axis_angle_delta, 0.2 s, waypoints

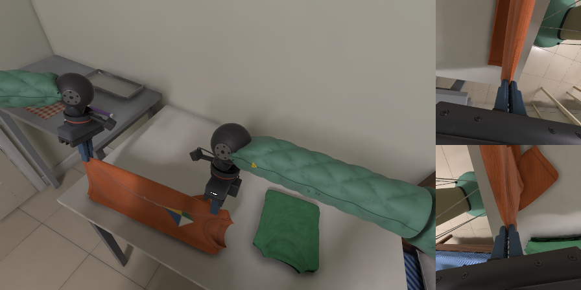R 575 -54 171, -23 0 -97, 97 -1 -23, 4. L 575 364 170, -22 0 -97, -97 0 22, 4. Base. Camera 287 -124 711, 67 20 -71, 36 -93 9

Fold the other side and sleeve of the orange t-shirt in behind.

right position: 1.5 0.0 -1.5; rotation: -0.06 1.00 0.00 2.6; gripper: 0.4
left position: 1.4 0.1 -1.4; rotation: -0.06 1.00 0.00 2.6; gripper: 0.0
base: 0.0 0.0 0.0
